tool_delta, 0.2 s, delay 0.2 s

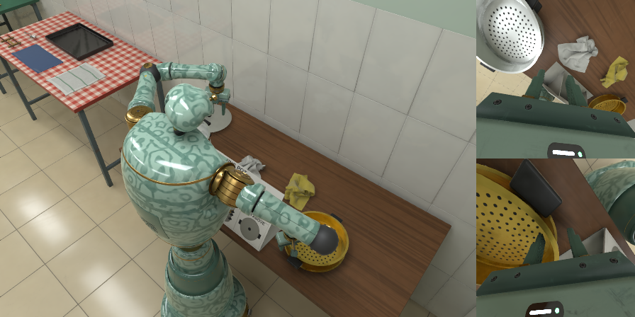R 196 1407 827, -4 99 13, -97 0 -26, 44. L -105 1087 1352, -1 100 -1, 98 1 -21, 41. Base. Camera 1462, -1 72 69, 100 1 0

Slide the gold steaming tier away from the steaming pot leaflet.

R500500504500500500500 B500500500
